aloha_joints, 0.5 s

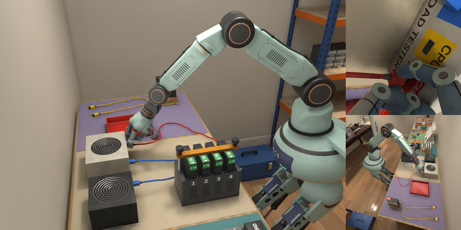R joints 11 39 89 17 12 -23, 653 -120 59, 51 -6 -86, 86 -3 52, 24, tips 0 28 100, 12 -8 139, -17 -4 142. Torso joints 239. Base. Camera 688 898 757, -18 -85 -49, -98 22 -2
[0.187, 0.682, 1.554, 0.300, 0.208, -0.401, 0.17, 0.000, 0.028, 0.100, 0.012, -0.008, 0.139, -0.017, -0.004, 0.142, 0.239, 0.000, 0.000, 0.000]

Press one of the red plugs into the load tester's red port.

[0.189, 0.673, 1.569, 0.314, 0.202, -0.418, 0.06, 0.000, 0.028, 0.100, -0.005, -0.007, 0.131, 0.001, -0.004, 0.135, 0.239, 0.000, 0.000, 0.000]
